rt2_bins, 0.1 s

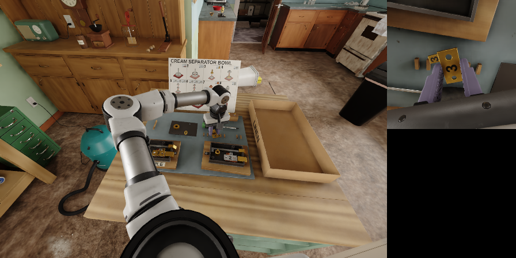R 718 -224 52, 1 0 -100, -3 100 0, 27. Base. Camera 248 -17 612, 67 -14 -73, -21 -98 0

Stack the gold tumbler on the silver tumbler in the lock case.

0 119 127 135 128 128 145 255 128 128 128
